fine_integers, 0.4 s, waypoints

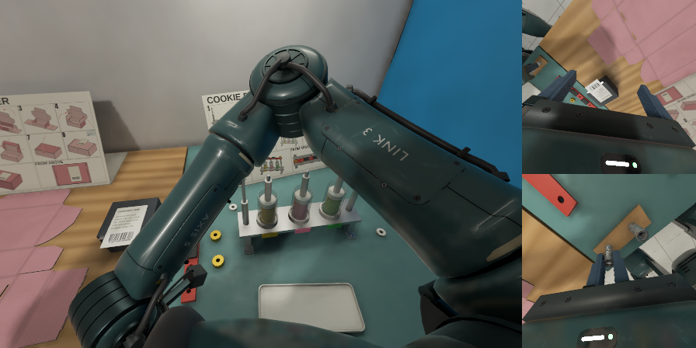R 221 87 58, -1 0 -100, -66 -75 0, 15. L 431 340 295, 0 0 -100, 88 48 0, 110. Base. Head -19 41. Camera 109 -27 511, 71 -24 -66, -33 -95 0
22108,8721,5838,29351,-11133,-73,1523,43144,33969,29548,15969,27052,-43,11000,0,0,0,-3315,7209

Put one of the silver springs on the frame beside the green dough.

22565,8165,11569,29350,-11137,-66,962,43142,33972,29549,15969,27052,-42,11000,-18,28,-1,-3343,7212
